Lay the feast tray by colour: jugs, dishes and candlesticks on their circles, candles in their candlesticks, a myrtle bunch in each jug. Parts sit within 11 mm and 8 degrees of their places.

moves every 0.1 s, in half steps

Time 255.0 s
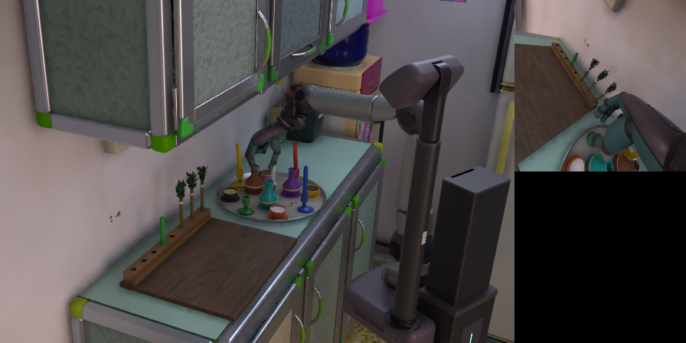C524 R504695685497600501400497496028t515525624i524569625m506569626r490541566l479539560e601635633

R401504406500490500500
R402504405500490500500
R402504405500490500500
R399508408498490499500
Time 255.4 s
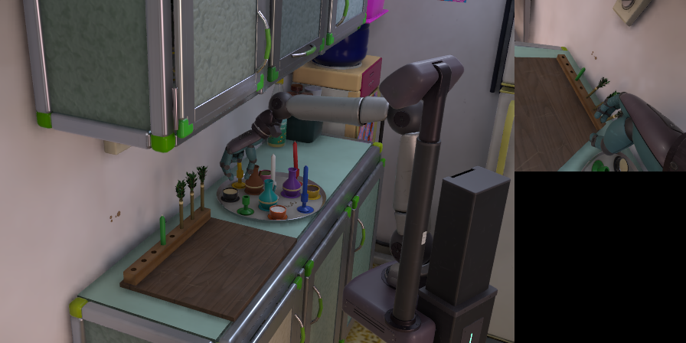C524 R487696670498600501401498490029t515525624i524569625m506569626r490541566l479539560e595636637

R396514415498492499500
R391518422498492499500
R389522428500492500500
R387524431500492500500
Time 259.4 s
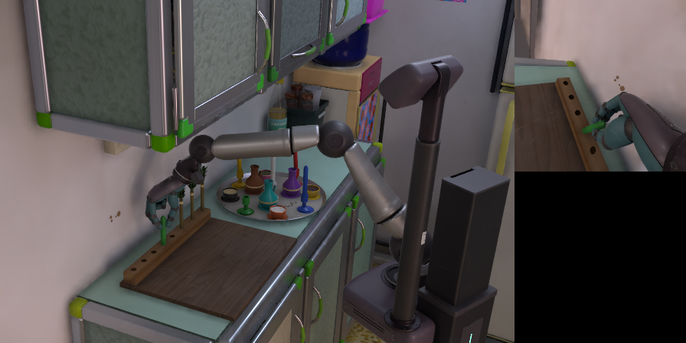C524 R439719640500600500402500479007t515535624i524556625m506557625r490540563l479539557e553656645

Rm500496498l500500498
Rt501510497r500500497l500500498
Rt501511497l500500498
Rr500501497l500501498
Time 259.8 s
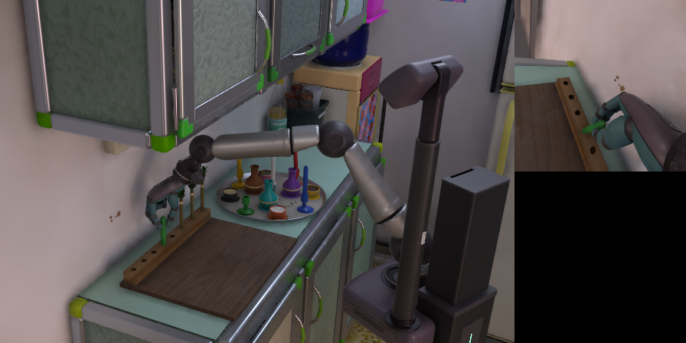C524 R439719640500600500402500479006t515535624i524556626m507557625r490540559l479540553e553656645

Rl500501498
R503490500t501512496i498493498m499495498
R503478500r499501498l500501499
R503458500l500501499
R503436500t502512496
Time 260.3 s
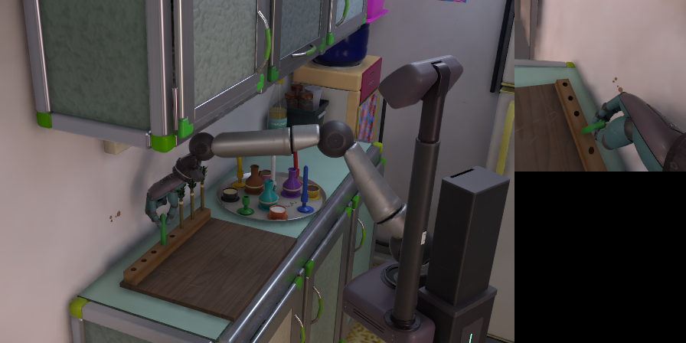C524 R439717640500600500402500479006t514535624i524556626m506557625r490542556l478541552e553656645

R506426502i499493497r500502499
R512428504t502513496
R526436512i498492497
R539442522500496500500m500495497
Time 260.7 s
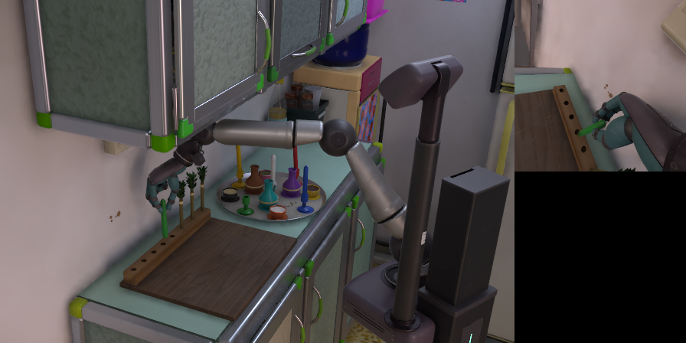C524 R440705641500600500402500479006t515536624i524556626m506556625r490543556l478542551e555654644

R560446536500492500500
R579450548500486500500
R594458562500482500500
R598468573500478500500
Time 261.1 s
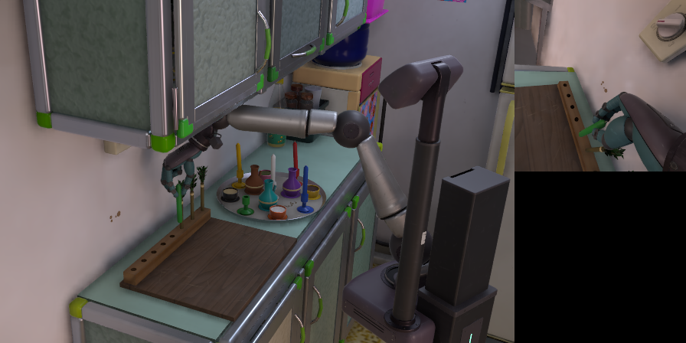C524 R451697648500600500404500473006t515536624i524556626m506556624r490543556l478542551e565648647

R595480583500474500500
R588492590500472500500
R580502599500470500500
R577510607500468500500
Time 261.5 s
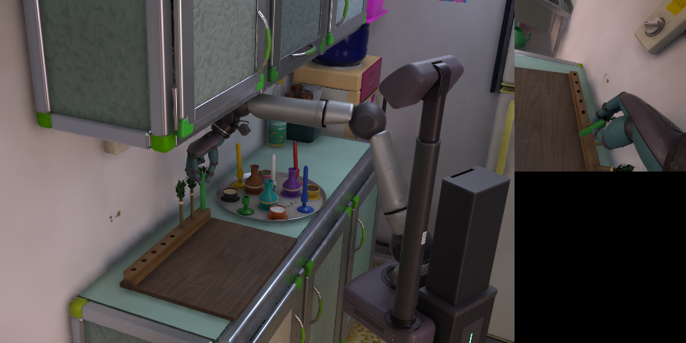C524 R464695661499600500408499460006t515536624i524556626m506556624r490543556l478542551e575646654

R572514613501468498500
R571516618500468500500
R568518618498468499500
R567520619498470499500
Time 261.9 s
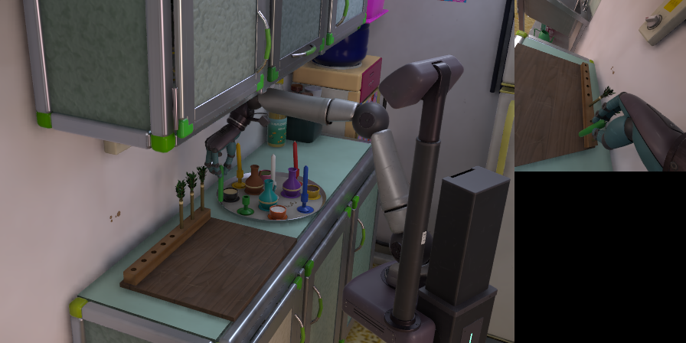C524 R478698682499600500419500442006t515536624i524556626m506556624r490543556l478542551e579649664

R567520617501472498500
R565520613501476498500
R561518602500480500500
R552516587500484500500
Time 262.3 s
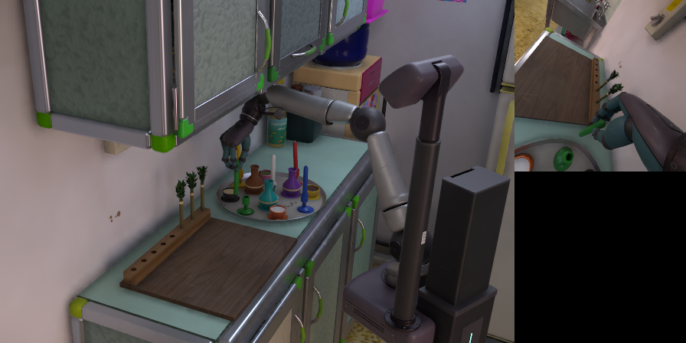C524 R488701701500600500428500430006t515536624i524556626m506556624r490543556l478542551e579656674

R541514569500488500500
R529510547
R520508530
R512504517
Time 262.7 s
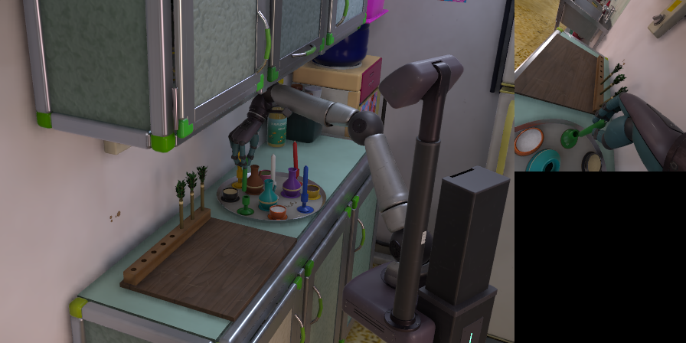C524 R494703711500600500432500427006t515536624i524556626m506556624r490543556l478542551e579661679

R507502508
hold
R503500500
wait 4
R502500497498500499500
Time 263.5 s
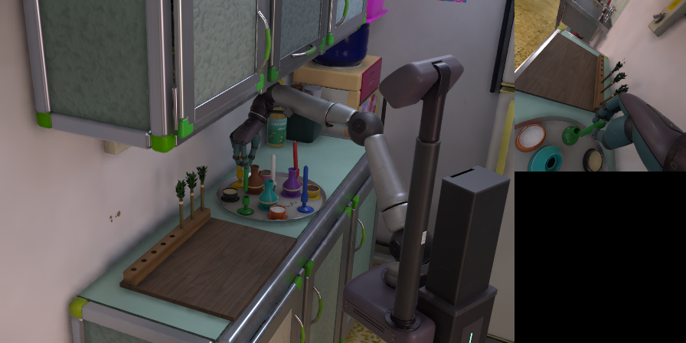C524 R494704712500600500432500427006t515536624i524556626m506556624r490543556l478542551e579661679

R503506492494500498500
R504514488488500496500
R504516491
R505516494
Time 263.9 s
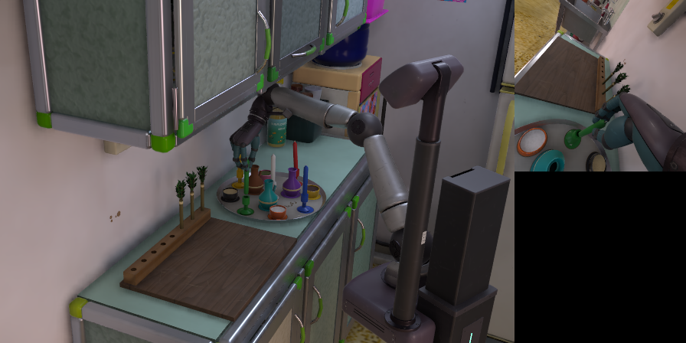C524 R495706711502600496432498427006t515536624i524556626m506556624r490543556l478542551e578662680

R502516497
R502516497
hold
hold
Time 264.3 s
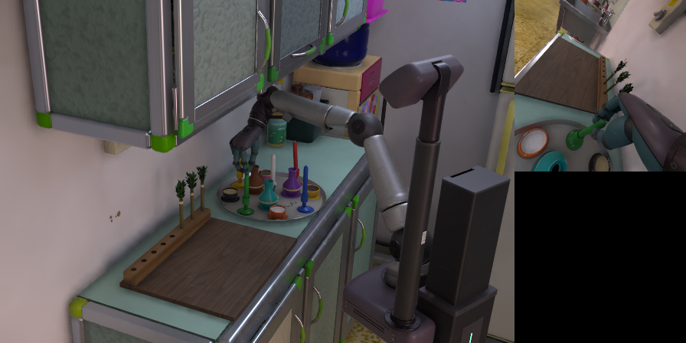C524 R495709710502600495432497427006t515536624i524556626m506556624r490543556l478542551e579662681

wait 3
R503500500
R503506500
R503508500
hold
R503504500t501509497i499494498m500496499
Rt500503500i500498500m500499500
Rt500499500i500501500m500501500
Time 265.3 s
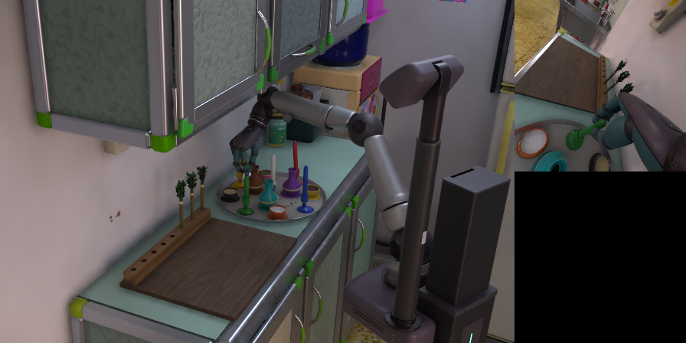C524 R495709710502600495432497427006t514535624i524557626m506557624r490543556l478542551e579662681

Rt500497500i500503500m500503500
hold
hold
R503494500i500502500
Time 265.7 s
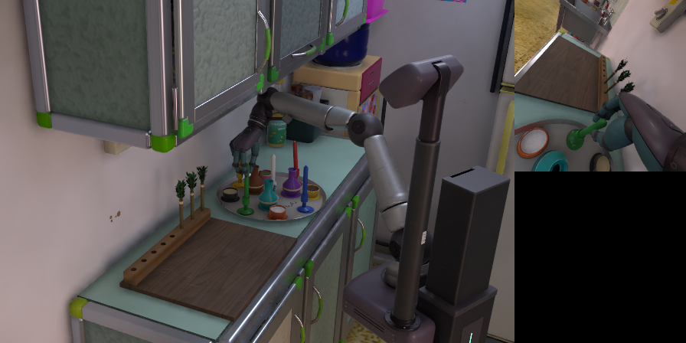C524 R495710710502600495432497427012t514533624i524559626m506559624r490543556l478542551e579662681

R503478500i500502499m500501500r500499502l501498503
R501462498r500498506l501498506
R501454498m500501501r500498504l500499504
R501458498r500498506l500499502
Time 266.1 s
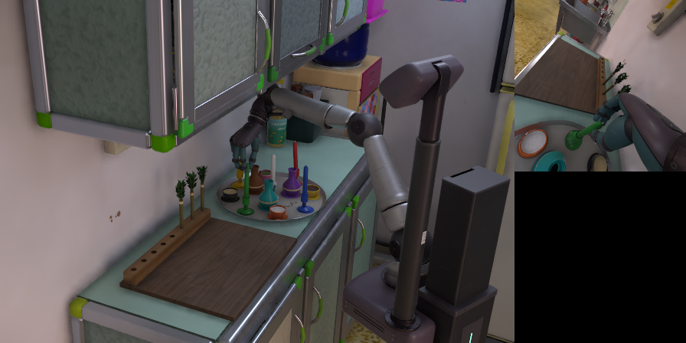C524 R495705710502600495432497427013t514533624i524561625m506560625r490542560l479540556e578662680

R503472500r500499505l500500502
Rt501504500i500496500m500495500r500499505l501499504
R503496500
Rm500495499
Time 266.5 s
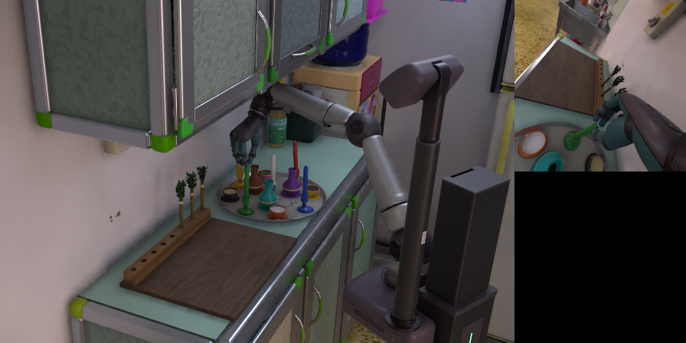C524 R495702710502600495432498427008t515535624i524559625m506557625r490540566l479539559e577662680

Rt500504500i500496500m500495500
Ri500496500m501495500
Rt500503500i500496500m501498500
Rt500498500i499495500m500501499
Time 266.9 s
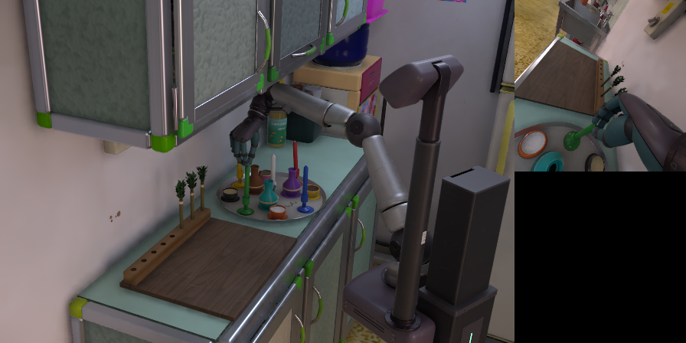C524 R495702710502600495432497427002t515537624i524555625m507554626r490540566l479539559e577662680

Rt500502499i499499500m499497499
Rt500508498i499498499m499495498r500500498l500501499
Rr500500497l500500497
R503502500
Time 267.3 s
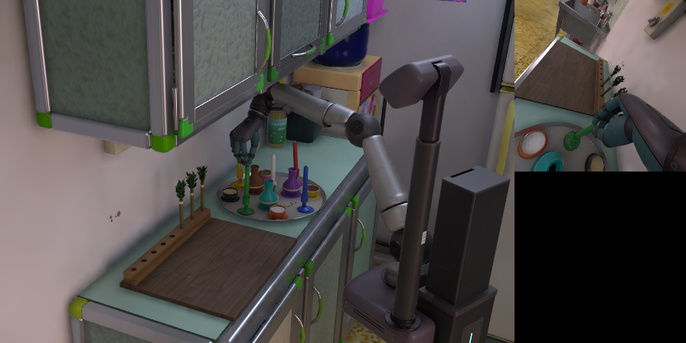C524 R495702710502600495432497427000t515540624i524554625m506551624r490540565l479539558e577662680

R503510500r500500497l501500497
R501522498i499497499m500498500r500500497
R501530498l501501498
R501540498r500501498l500501499
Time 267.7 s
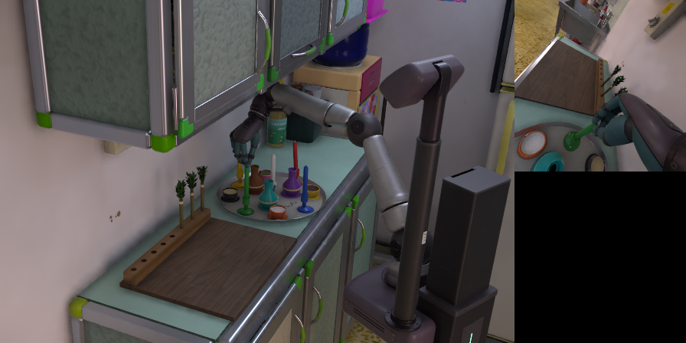C524 R495703710501600495432497427000t515541624i524555625m506548624r490540561l479539555e578662680

R502548501i499496499
R503554502
hold
R503530502
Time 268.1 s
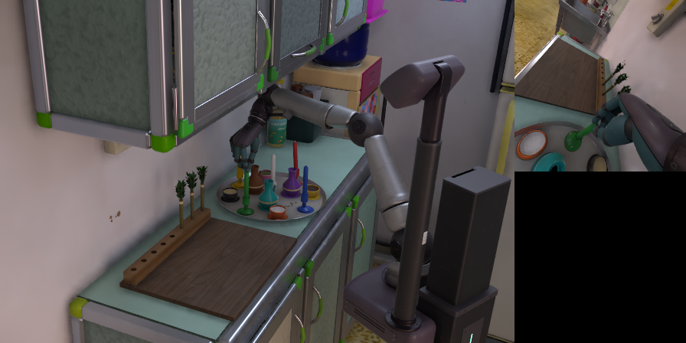C524 R495706710501600495432497427000t515540624i524555626m506547623r490541560l479540555e578662681

R503510502
R502496504t500504499i499497499
R502490501t500501500i500499500m500500499
R503488500t500499500i500501500m500501500
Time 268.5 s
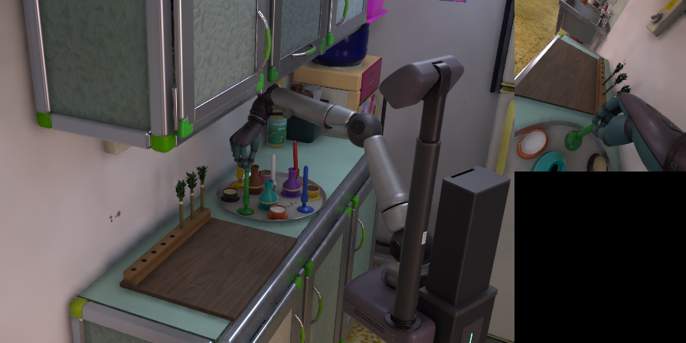C524 R495706710502600495432497427000t515540624i524555626m506548624r490541560l479540555e578663681

R504486498t500497500i500503500m500503500
R504486498t500495500i500506500m500506500
Rt500491500i500509500m500513501r500500502l500500502
Rm500512501r500499503l500499504
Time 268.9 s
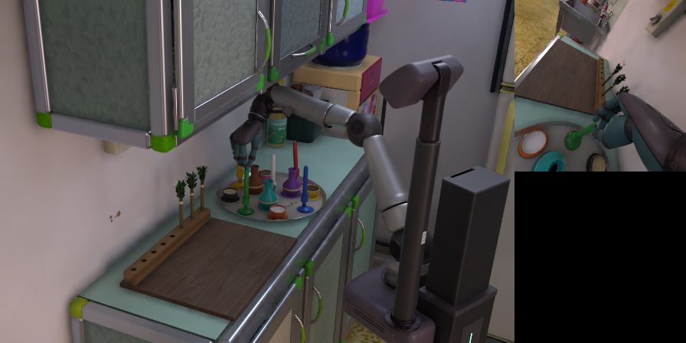C524 R495704710502600495432497427007t515535624i524561626m506555624r490541561l479540555e578662680

Rm500509501r500498503
Rt500497500i499501500r500499503
Rm501502501l500500502
hold
R501492498r500501501
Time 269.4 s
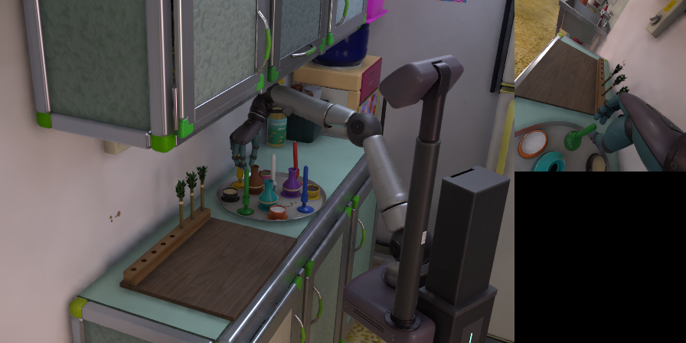C524 R495704710502600495432497427020t515529624i523565626m506564625r490539565l478539559e578662680

R498480499r500501501
R488470499498502499500
R478468499496506499500
R471474498494512498500
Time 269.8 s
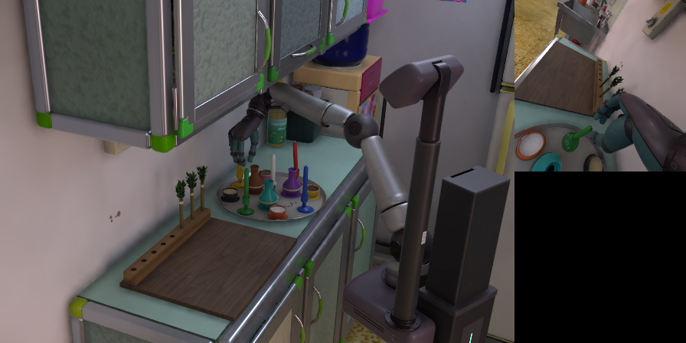C524 R493700710502600494431497428020t515529624i523565626m507564626r490540566l478539560e575664680

R468484498490518497500
R470492500485524496500
R470498500484528495500t500499501i500501500m500501500
R473502499484532495500t500496501i500503500m500504500
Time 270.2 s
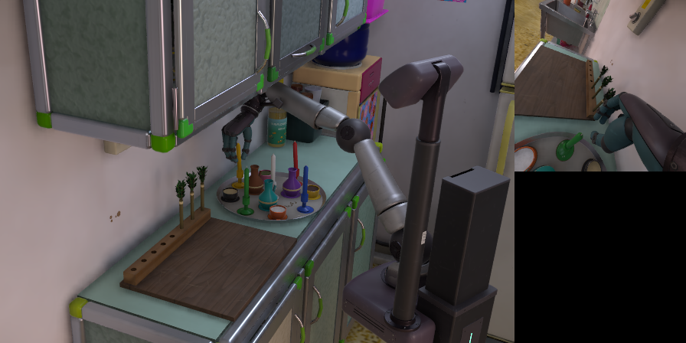C524 R487698710503599486423494437020t515529624i523565626m507564626r490540566l478539560e570668681

R472504497482534494500t500497500
R472508497479536494500
R471510495476538495500
R471514495476540495500
